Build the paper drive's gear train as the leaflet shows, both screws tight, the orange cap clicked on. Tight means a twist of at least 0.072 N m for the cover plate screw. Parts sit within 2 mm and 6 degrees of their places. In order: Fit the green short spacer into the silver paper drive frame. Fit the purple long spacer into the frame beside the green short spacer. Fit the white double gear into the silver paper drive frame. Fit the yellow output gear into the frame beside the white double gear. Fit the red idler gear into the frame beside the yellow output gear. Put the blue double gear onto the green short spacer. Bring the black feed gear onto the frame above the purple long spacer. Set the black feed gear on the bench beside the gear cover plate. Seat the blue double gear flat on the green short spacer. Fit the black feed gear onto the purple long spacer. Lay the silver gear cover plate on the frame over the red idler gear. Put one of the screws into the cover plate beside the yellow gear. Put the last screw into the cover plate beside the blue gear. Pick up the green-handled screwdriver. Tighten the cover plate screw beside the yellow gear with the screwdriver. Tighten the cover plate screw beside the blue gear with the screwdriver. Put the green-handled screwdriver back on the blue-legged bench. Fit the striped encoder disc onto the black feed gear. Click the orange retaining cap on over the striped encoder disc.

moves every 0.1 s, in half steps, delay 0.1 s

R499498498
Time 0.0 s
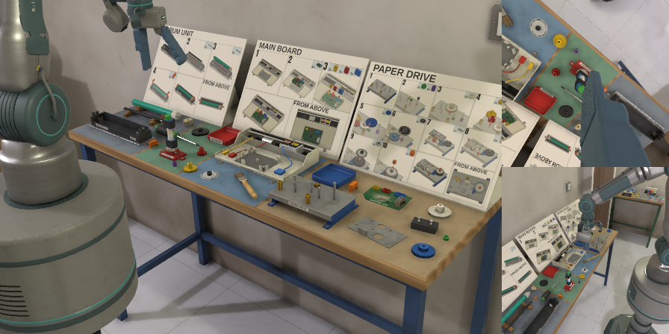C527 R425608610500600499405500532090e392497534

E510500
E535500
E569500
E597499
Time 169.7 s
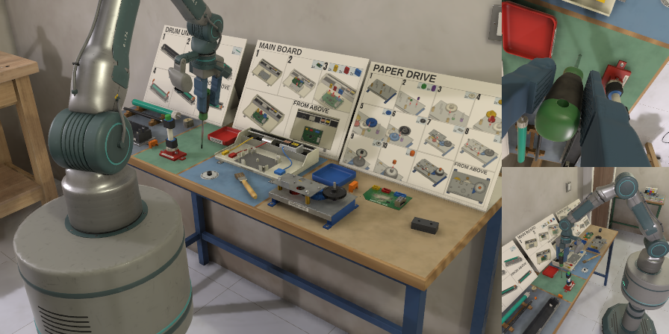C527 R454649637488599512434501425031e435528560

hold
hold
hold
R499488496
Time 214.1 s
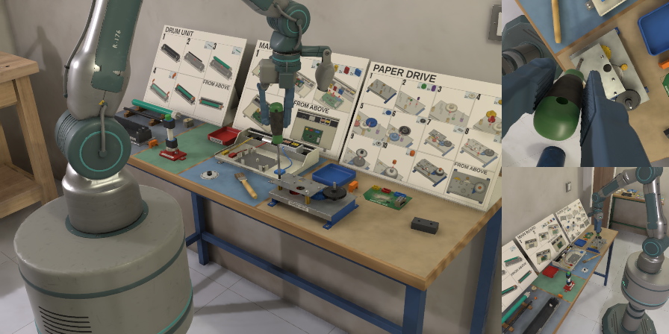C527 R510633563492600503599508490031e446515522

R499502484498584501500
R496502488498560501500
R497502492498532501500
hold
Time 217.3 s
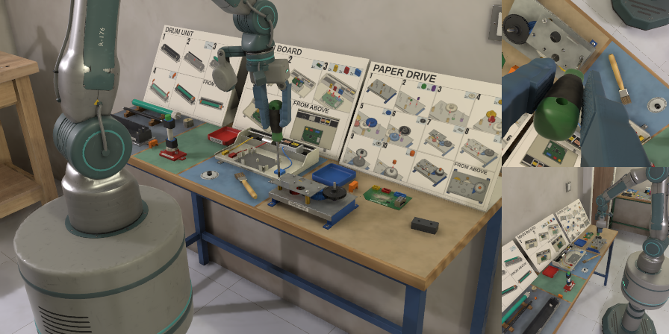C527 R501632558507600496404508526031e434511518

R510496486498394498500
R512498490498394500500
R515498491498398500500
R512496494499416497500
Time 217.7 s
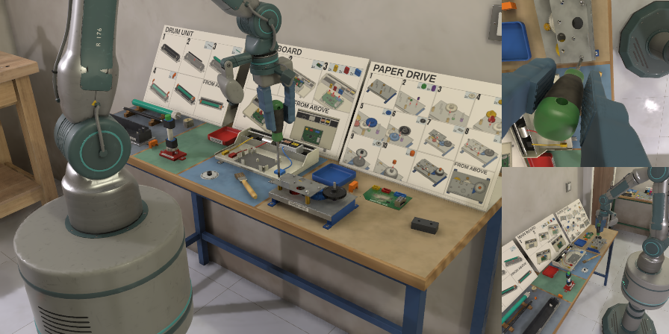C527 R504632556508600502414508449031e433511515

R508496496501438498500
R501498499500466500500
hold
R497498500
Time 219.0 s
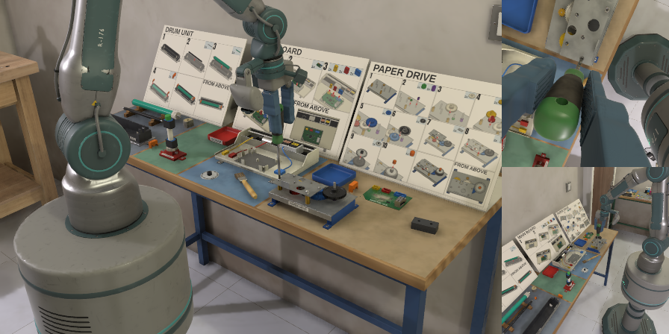C527 R506633555507600505435509425031e435511515

R482500505501594501500
R483500508502602501500
R483500510502602501500
R487500514503604503500
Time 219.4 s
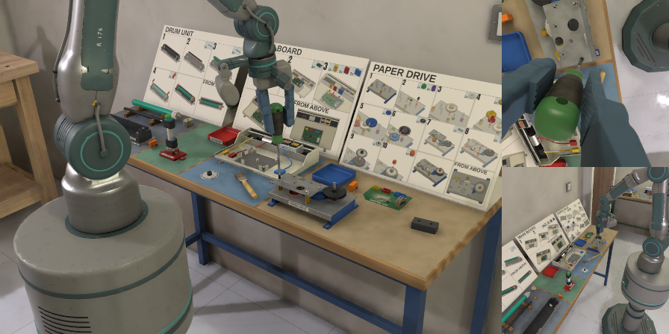C527 R503633556510600500403509479031e433511516

R490500516504604502500
R493500516502604502500
R496500517503602501500
R498500516503602501500
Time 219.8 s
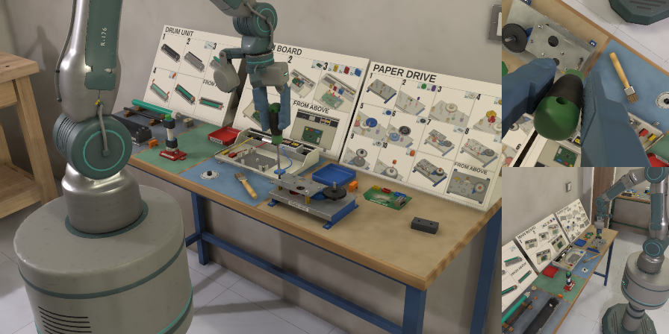C527 R501633559507600493416509554031e435512519

R501500516503604500500
R505500513503604500500
R508500512503604499500
R510500508502604498500
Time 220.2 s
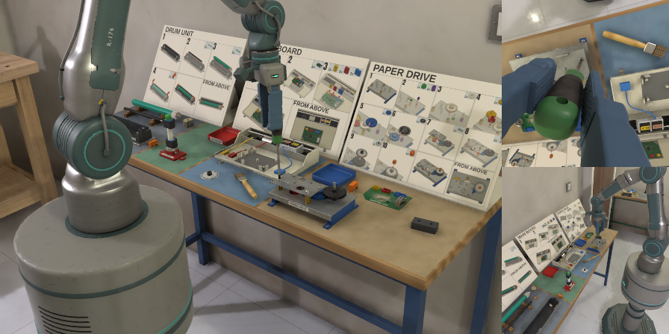C527 R502633563500600491479509597031e440513523

R512500506502600500500
R511500502500582500500
R506500500500558500500
R502500499499532498500
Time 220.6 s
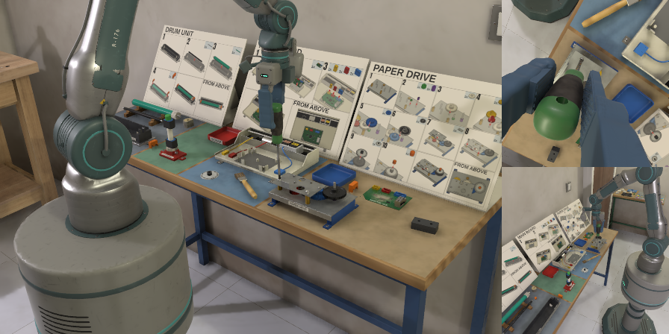C527 R505633565494600494548508587031e444515525

hold
hold
hold
R502500496500518500500
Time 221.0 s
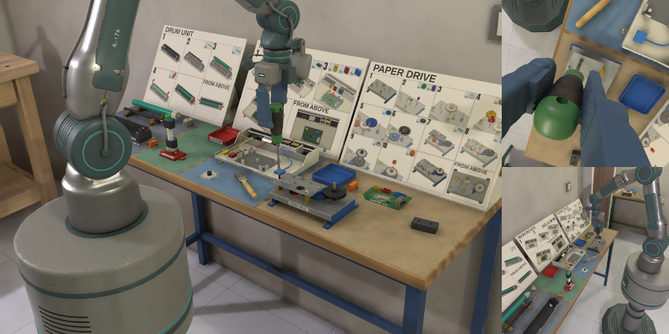C527 R505633565494600494560508580031e444515525

R505500496500540500500
R509500495500560500500
R508502494500574500500
R508502493500568500500
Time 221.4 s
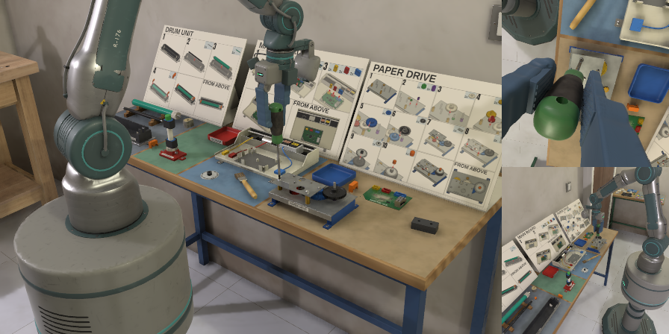C527 R507633565492600497579508560031e446516524

R504502493498550499500
R500502496497526501500
hold
R497502497
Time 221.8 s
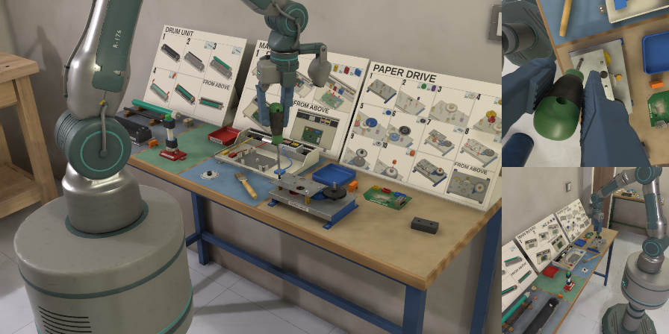C527 R508633564492600500596508528031e446516524

R497500497500500500500
hold
R497500497500504500500
R499500496499518502500
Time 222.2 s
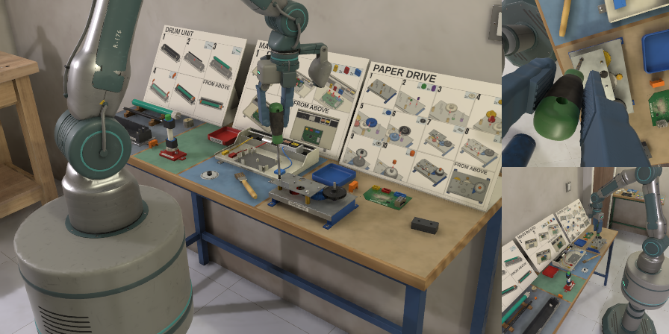C527 R508633564492600500596508526031e446516524

R502500494499538502500
R502500490500560502500
R504500486500576500500
R502500488500570500500
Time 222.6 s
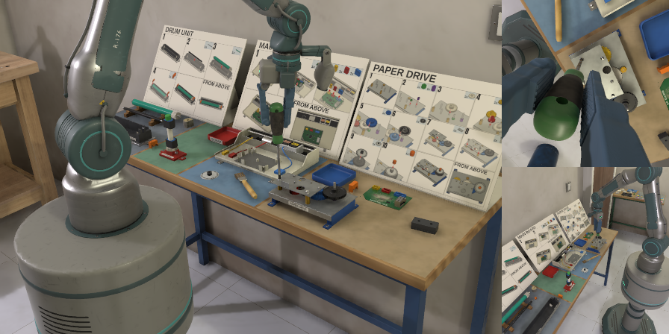C527 R510633563492600502600508499031e446516523

R500500490498552502500
R498500494499528502500
hold
hold
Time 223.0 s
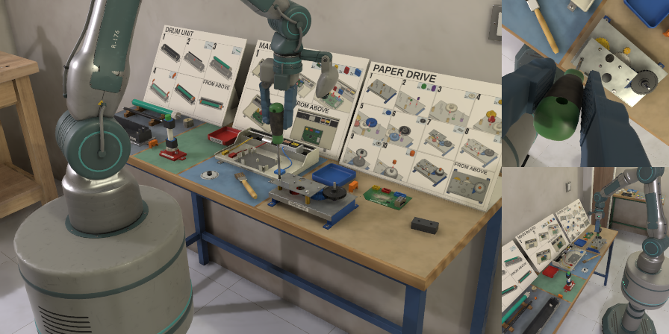C527 R510633562493600505592508463031e446515521

R495500498498494501500
R496498500498488501500
R496496500500490500500
R496492499
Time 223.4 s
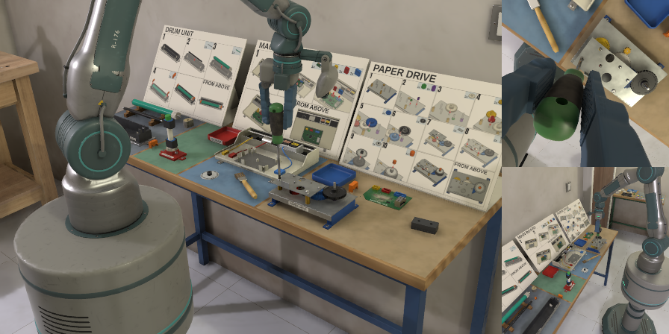C527 R510633562493600504594508466031e446515521

R496488499500498500500
R497486499
hold
hold
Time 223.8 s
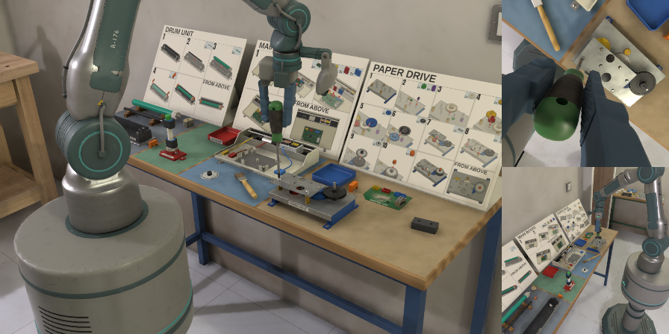C527 R510632562493600504594508468031e445515521

hold
R497480497500492500500
R498464494500480500500
R501464489500450500500
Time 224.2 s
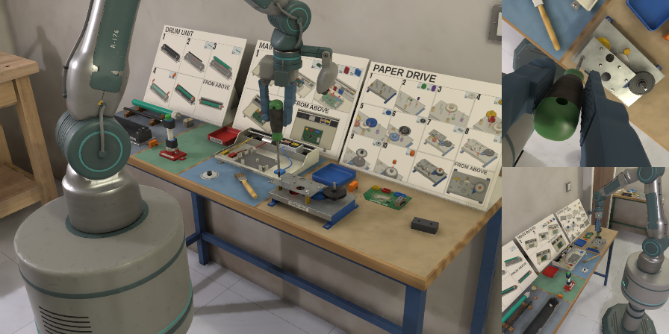C527 R510630562493600504595508470031e445515521

R506472484500422500500
R508476481498408500500
R509478480498404500500
R506484481500402500500
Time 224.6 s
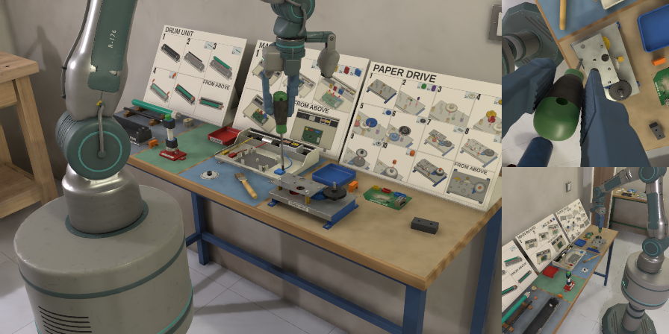C527 R511625559491600501599508512031e444514520

R506490481500402500500
R508494481499402497500
R510496481499402499500
R508498480499402498500
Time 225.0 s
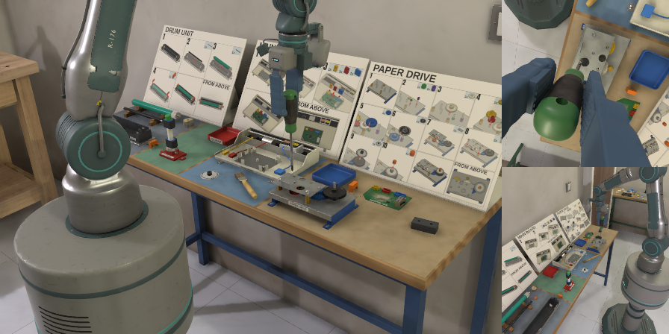C527 R514622555494600494557508581031e443514519

R509498481500402500500
R508496482500402500500
R507496482498402500500
R508496483498402498500
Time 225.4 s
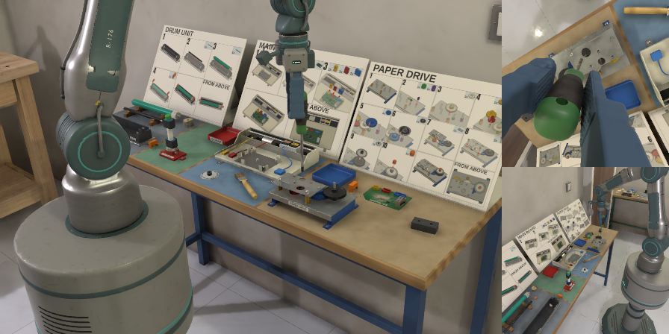C527 R516622552499600492496508600031e442513518

R510496482499402497500
R508498482498402499500
R507498482497402500500
R510496484499402498500
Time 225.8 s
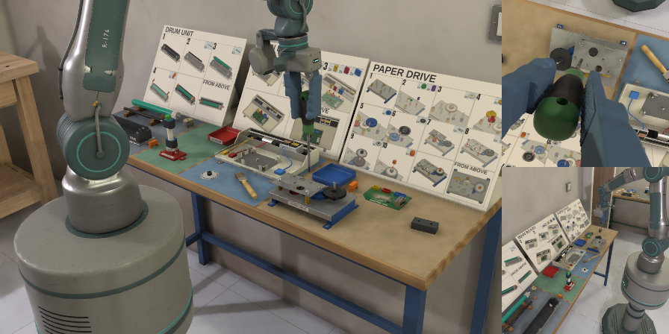C527 R518622548505600493429508570031e440512516

R509496484499402498500
R507496483497402499500
R506496483498402500500
R507498484498402500500
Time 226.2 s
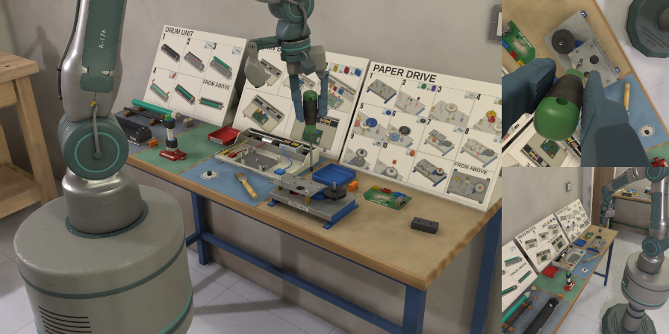C527 R521622544509600499401509495031e438512514

R508498483498402500500
R506502483498402499500
R505508482500402500500
R506516483500406500500
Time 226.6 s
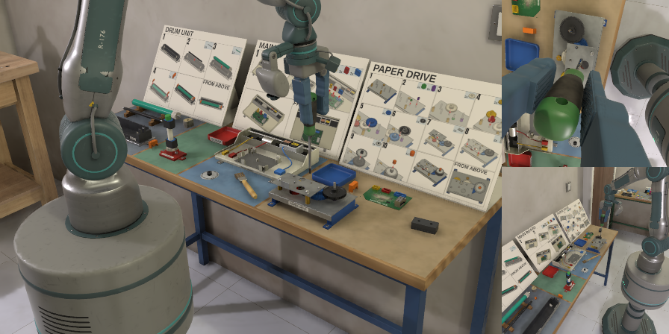C527 R523623541507600504430508429031e440512512

R504520485499418498500
R500522491499448498500
R498520494499478498500
R497514496
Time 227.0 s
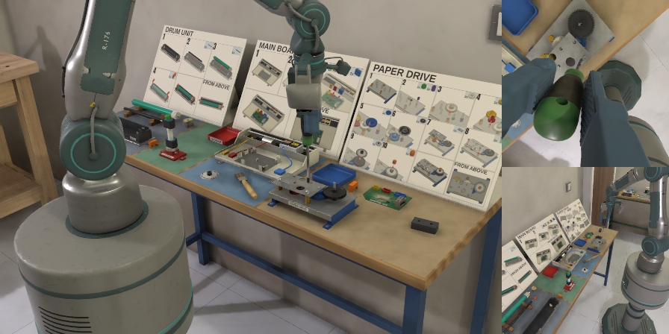C527 R525627538503600508481508402031e444513512

R498506498500498500500
R498500498502498500500
R498498498502498500500
hold
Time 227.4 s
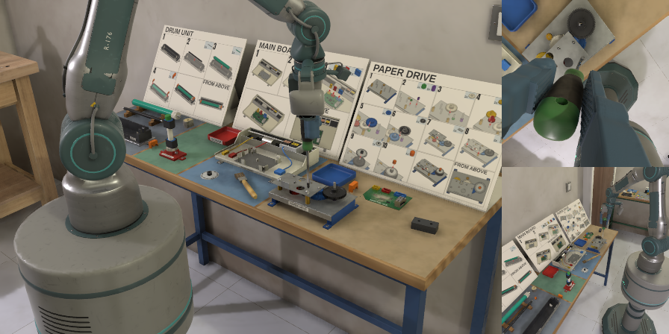C527 R525630538503600508484508402031e446514512

hold
R496500499
R493504497
R493504497
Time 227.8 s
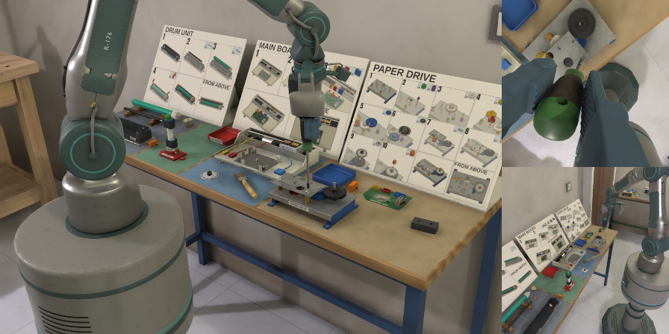C527 R524630538503600508485509402031e446514512

R495502497
R498502498
R498504498
R498504498
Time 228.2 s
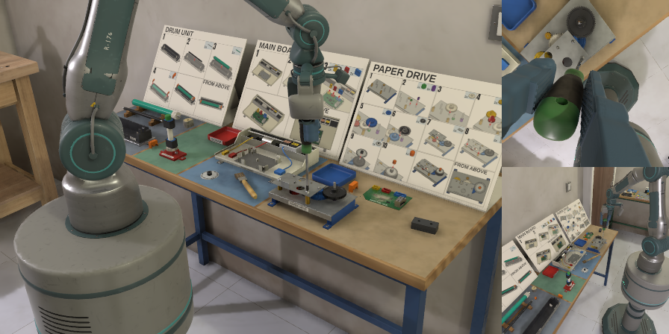C527 R524632538503600508485509402031e446514512

R496502499500504500500
R493502497500522500500
R489502496500544500500
R485502495500572500500
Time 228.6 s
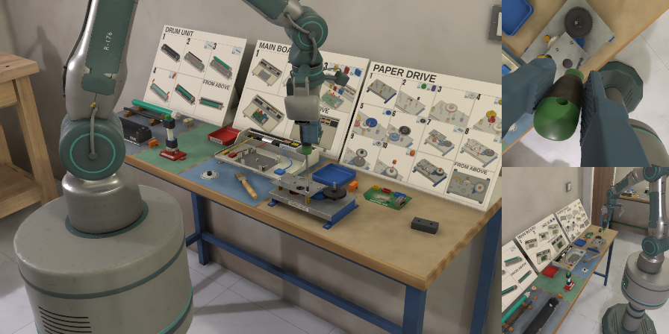C527 R524632537504600508473509404031e446514512

R482502496500596500500
R479502499501604502500
R480502503501606502500
R481502507502606501500
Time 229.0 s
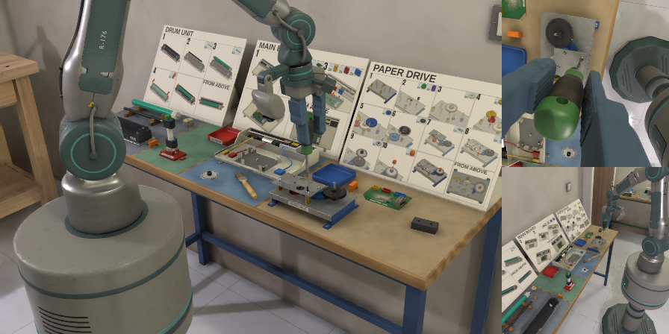C527 R521632537509600504424509436031e442512512

R481502510504606502500
R484502512504606501500
R486502515502606500500
R490502517502606500500
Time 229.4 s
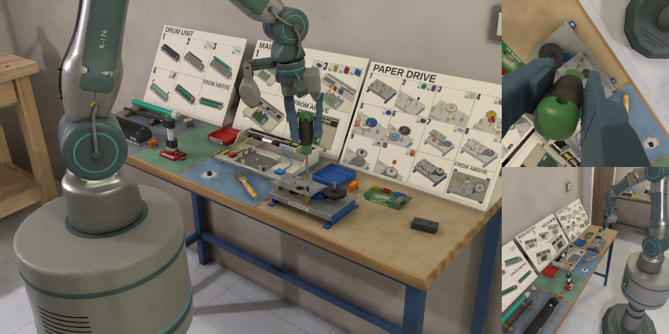C527 R517632539508600496402509520031e440512514

R495502516502606501500
R498502517504606500500
R500500516503606500500
R503502515503606500500
